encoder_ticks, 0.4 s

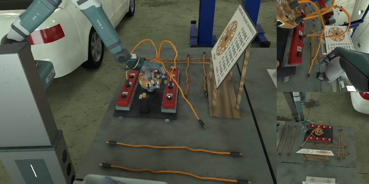R joints 84 43 114 -33 -39, 111 -602 1045, -33 -44 -84, 58 -79 18, 16, tips 15 25 124, 15 69 125, 6 43 74. Torso joints 810. Base. Camera -894 -568 1660, 84 7 -55, 3 -100 -7
3007,2532,3350,1673,1608,16,15,25,124,15,69,125,6,43,74,810,0,0,2048

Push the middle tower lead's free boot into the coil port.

3014,2549,3327,1679,1616,16,15,25,124,15,68,125,6,44,73,810,0,0,2048
